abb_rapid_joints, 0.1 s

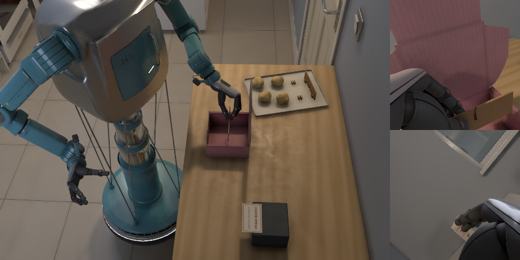R joints -46 29 -16 102 68 73 51, 223 -376 137, 98 12 15, 11 -99 8, 96, tips 15 -12 123, 21 106 124, 4 106 125. L joints 2 27 -36 124 -11 -68 86, 411 131 108, 29 -42 -86, -88 -47 -6, 0, tips 15 -40 124, 21 -54 125, 4 -53 125. Torso joints 441. Base. Camera 987 -801 1309, -41 51 -76, 82 57 -5
T_ROB_R: MoveAbsJ [-46.0,28.9,-16.0,102.2,68.0,73.3,50.8], vmax, fine, tool0;
T_ROB_R: g_MoveTo 96.0;
T_ROB_R: Set_thumb [15.0,-12.0,123.1];
T_ROB_R: Set_index [21.2,105.6,124.3];
T_ROB_R: Set_middle [4.0,106.3,125.3];
T_ROB_L: MoveAbsJ [2.1,27.2,-36.2,123.6,-11.2,-68.2,85.6], vmax, fine, tool0;
T_ROB_L: g_MoveTo 0.0;
T_ROB_L: Set_thumb [15.3,-40.0,124.3];
T_ROB_L: Set_index [21.3,-53.8,124.9];
T_ROB_L: Set_middle [3.9,-53.1,125.1];
Set_torso [440.8];
Set_base [0.0,0.0,0.0];

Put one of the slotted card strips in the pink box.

T_ROB_R: MoveAbsJ [-46.1,28.9,-15.9,102.4,68.0,73.2,50.6], vmax, fine, tool0;
T_ROB_L: MoveAbsJ [0.0,26.3,-37.5,118.9,-16.2,-62.8,88.8], vmax, fine, tool0;
T_ROB_L: Set_thumb [16.1,-50.0,121.1];
T_ROB_L: Set_index [20.5,-47.7,122.8];
T_ROB_L: Set_middle [4.1,-49.5,123.4];
